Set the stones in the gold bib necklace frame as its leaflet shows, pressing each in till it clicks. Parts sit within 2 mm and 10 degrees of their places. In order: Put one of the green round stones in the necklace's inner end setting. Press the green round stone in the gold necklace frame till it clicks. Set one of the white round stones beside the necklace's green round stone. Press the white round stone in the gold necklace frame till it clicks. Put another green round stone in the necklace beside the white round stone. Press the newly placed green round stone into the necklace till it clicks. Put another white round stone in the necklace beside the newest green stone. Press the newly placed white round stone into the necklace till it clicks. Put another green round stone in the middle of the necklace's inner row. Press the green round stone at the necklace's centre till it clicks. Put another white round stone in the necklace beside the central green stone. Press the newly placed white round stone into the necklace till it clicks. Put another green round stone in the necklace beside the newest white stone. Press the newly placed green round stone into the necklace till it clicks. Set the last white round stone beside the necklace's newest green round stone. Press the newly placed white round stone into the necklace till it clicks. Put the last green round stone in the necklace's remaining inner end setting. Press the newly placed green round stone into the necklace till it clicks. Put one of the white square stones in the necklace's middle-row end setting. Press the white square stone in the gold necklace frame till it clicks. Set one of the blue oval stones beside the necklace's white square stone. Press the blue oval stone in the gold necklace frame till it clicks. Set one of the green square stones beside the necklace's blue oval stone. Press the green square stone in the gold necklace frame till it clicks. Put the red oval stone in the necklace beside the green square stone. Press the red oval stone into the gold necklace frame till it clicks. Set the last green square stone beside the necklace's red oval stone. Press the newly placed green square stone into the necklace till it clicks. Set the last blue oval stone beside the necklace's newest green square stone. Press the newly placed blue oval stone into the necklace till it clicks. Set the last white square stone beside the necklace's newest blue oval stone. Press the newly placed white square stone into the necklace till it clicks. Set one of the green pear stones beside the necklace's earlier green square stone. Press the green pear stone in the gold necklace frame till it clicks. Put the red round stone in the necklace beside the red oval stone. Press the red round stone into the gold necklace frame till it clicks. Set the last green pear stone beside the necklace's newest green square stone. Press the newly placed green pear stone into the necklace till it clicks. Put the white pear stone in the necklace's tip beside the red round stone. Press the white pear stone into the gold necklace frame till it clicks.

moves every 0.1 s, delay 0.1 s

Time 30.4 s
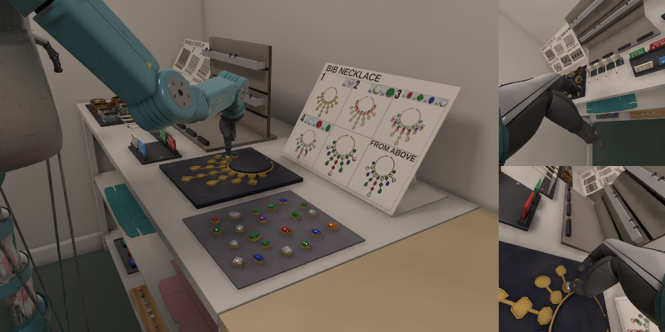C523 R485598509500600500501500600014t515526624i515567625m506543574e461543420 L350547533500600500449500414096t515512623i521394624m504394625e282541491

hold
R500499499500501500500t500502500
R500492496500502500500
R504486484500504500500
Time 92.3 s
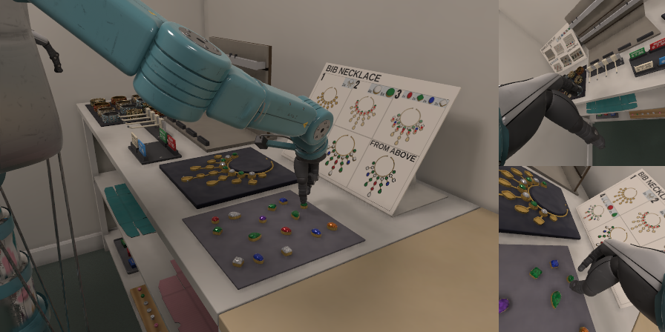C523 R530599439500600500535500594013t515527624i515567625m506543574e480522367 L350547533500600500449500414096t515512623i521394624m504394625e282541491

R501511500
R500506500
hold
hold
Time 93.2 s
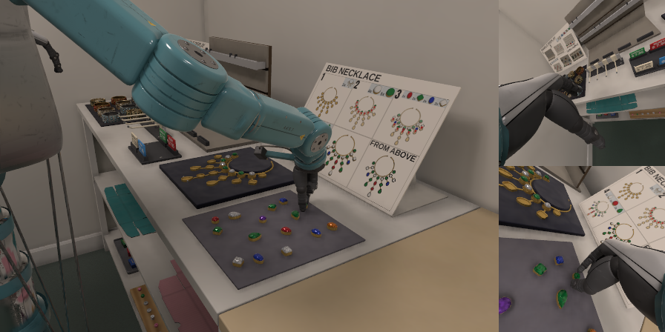C523 R530603439500600500535500594008t515531624i515564625m506543574e478525370 L350547533500600500449500414096t515512623i521394624m504394625e282541491

Ri500496500
Rt500506499i500495500
Rt501504499i501498499
Rt501506498i501495498m500500497
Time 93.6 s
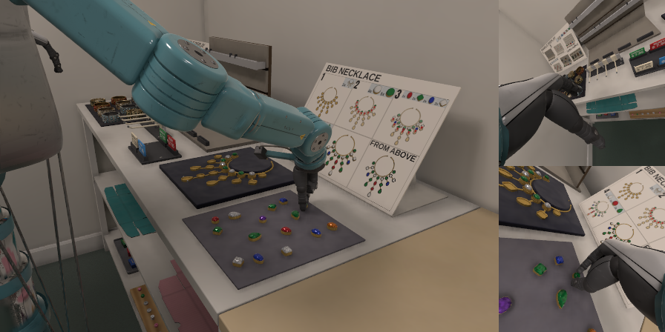C523 R530603439500600500535500594004t515533625i515561626m506543574e478525370 L350547533500600500449500414096t515512623i521394624m504394625e282541491

R500498500
R500491500t501507498i501494499m500500497
R497483507m500500497
R490479518
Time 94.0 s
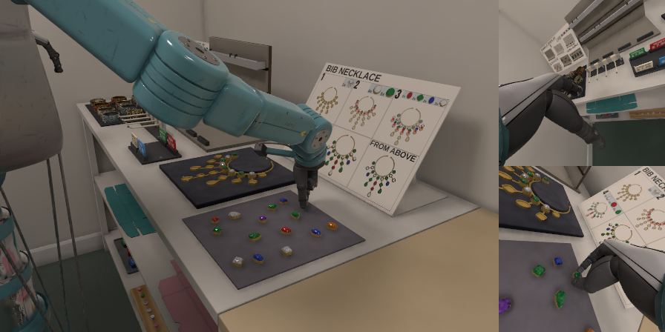C523 R530601439500600500535500594003t515534624i516560625m506543571e479524369 L350547533500600500449500414096t515512623i521394624m504394625e282541491

R484480527m500500497
R481485532
R479491535m500500497
R478495536
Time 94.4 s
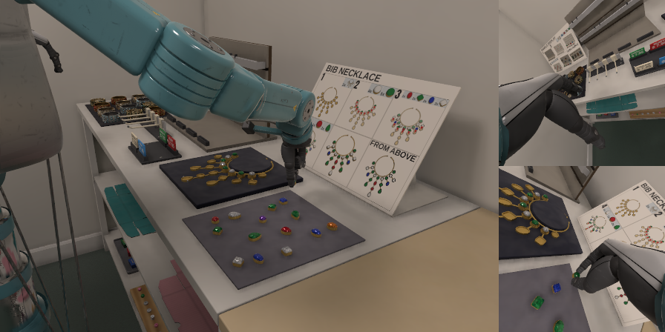C523 R524593451500600500535500594003t515534624i516560626m506544568e480522370 L350547533500600500449500414096t515512623i521394624m504394625e282541491

R479497537
R479500537
R478504536
R479507535
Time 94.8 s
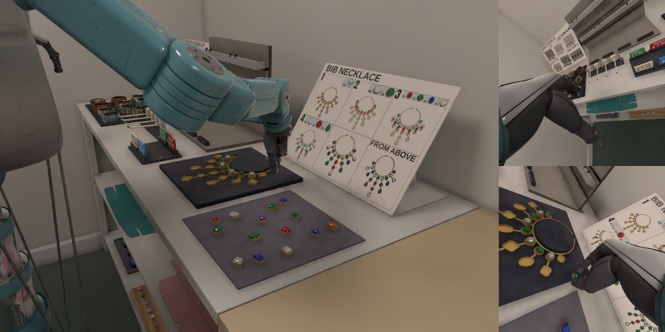C523 R515593466500600500535500594003t515534624i516560626m507544566e479528378 L350547533500600500449500414096t515512623i521394624m504394625e282541491

R483510528
R490511516
R496510506
hold
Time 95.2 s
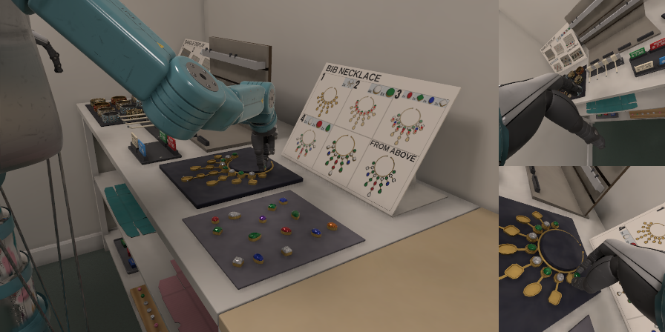C523 R509597476500600500535500594003t515534624i516560626m507544566e476534387 L350547533500600500449500414096t515512623i521394624m504394625e282541491

R500502500
hold
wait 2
R500503499
R500506499
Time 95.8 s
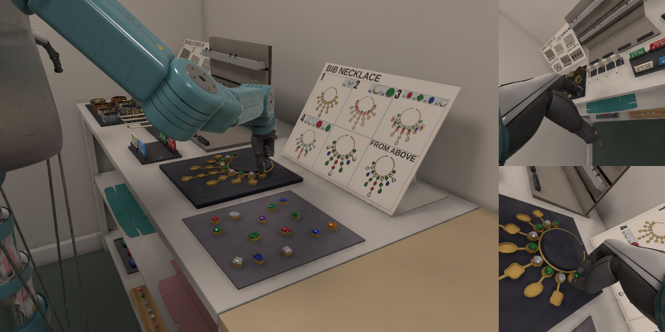C523 R509598476500600500535500594003t515534624i516560626m507544566e476535388 L350547533500600500449500414096t515512623i521394624m504394625e282541491

R500507500
R500505500
hold
R500501500
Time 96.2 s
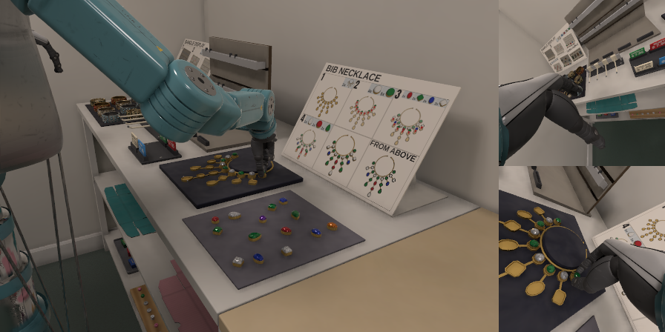C523 R509600476500600500535500594003t515534624i516560626m507544566e475535388 L350547533500600500449500414096t515512623i521394624m504394625e282541491

hold
Rt502506499i500494498
Rt502505499i500496499
Rt500502500i500499500
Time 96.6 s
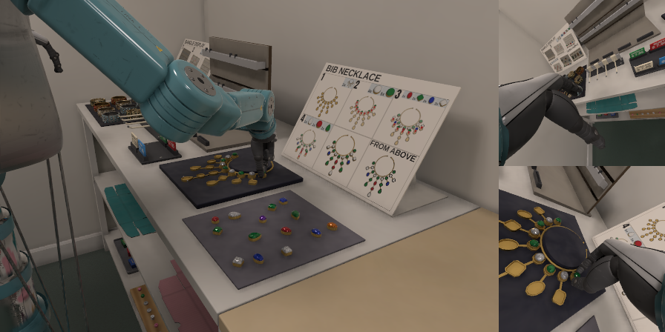C523 R509600476500600500535500594003t515534625i516560626m507544566e475535388 L350547533500600500449500414096t515512623i521394624m504394625e282541491

R500501500t499500500i500501500
Rt499499500i500501500
Rt500498500i500502500
Rt500497500i500503500
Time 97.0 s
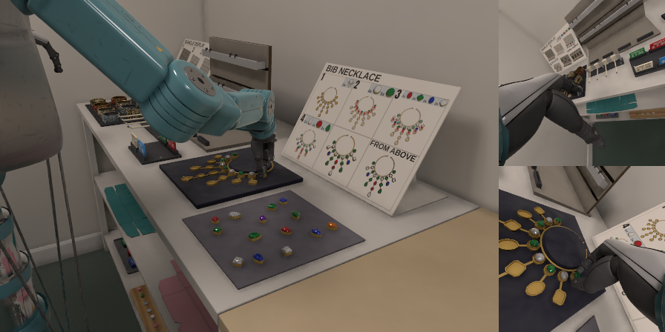C523 R509600476500600500535500594005t515532625i516561626m507544566e475535389 L350547533500600500449500414096t515512623i521394624m504394625e282541491

R500499500t500494499i500507500m500500501
R500496500i499508500m500500504
R500492501t500497500m500500505
R501490504i499503500m500500505
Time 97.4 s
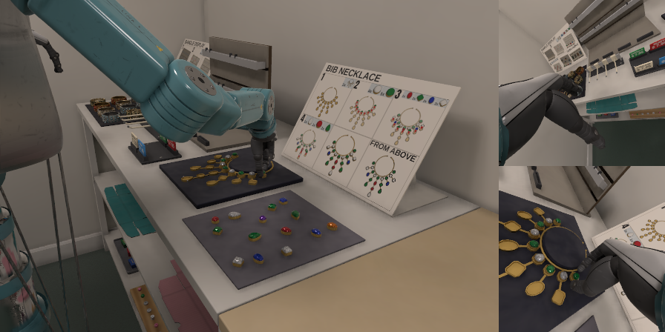C523 R509599476500600500535500594013t514527624i515567626m507543569e475535388 L350547533500600500449500414096t515512623i521394624m504394625e282541491

R503489508i500499500m500499503
R504493512i500498500m500500502
R504498513t501500500m500500502
R503503508
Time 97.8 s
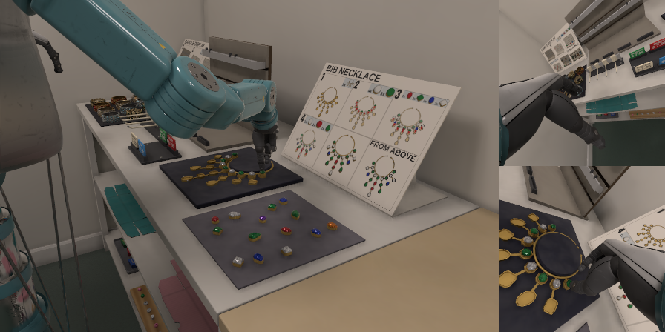C523 R510596480500600500535500594014t514526625i515568626m507543572e476534391 L350547533500600500449500414096t515512623i521394624m504394625e282541491

R501505503
R500506500
R500506500
R501505500
